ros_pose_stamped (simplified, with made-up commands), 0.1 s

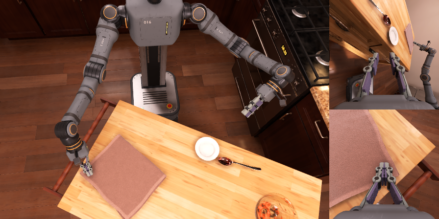R 782 -353 938, 57 19 -80, 31 -95 -1, 0. L 599 389 1016, 47 -67 -57, 2 -64 77, 30. Camera 1002 -78 1948, -44 8 -90, 11 99 3
right_pose: {position: {x: 0.7816, y: -0.3534, z: 0.9385}, orientation: {x: -0.936, y: -0.149, z: -0.313, w: 0.053}}
right_gripper: {position: 0.0000}
left_pose: {position: {x: 0.5988, y: 0.3888, z: 1.0159}, orientation: {x: 0.878, y: 0.115, z: 0.216, w: 0.411}}
left_gripper: {position: 0.0301}

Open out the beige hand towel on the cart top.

right_pose: {position: {x: 0.7833, y: -0.3730, z: 0.9354}, orientation: {x: -0.936, y: -0.145, z: -0.318, w: 0.048}}
left_pose: {position: {x: 0.5993, y: 0.3886, z: 1.0157}, orientation: {x: 0.879, y: 0.115, z: 0.215, w: 0.411}}
